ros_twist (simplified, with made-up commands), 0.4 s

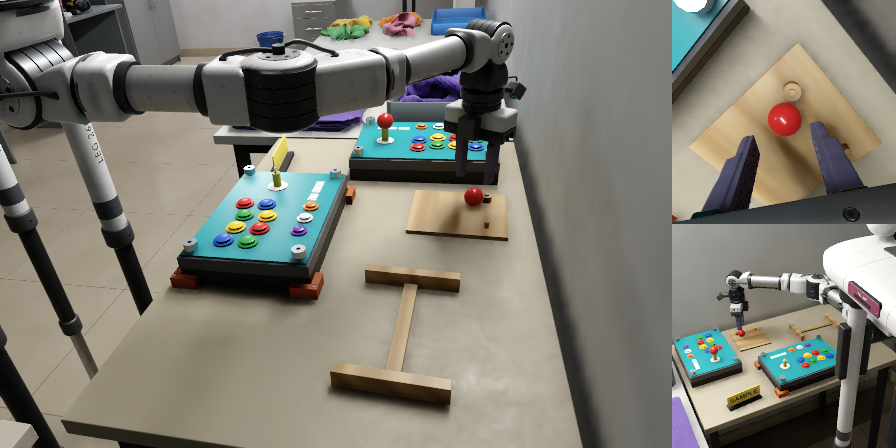R 813 334 72, 0 -2 -100, 92 -40 0, 44. Base. Camera 881 -501 480, -32 79 -52, 94 34 -7

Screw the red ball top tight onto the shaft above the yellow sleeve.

twist: {linear: {x: 0.001, y: -0.001, z: -0.087}, angular: {x: 0.00, y: 0.00, z: 0.00}}
gripper: {position: 0.044}
cmd_vel: {linear: {x: 0.000, y: 0.000}, angular: {z: 0.000}}
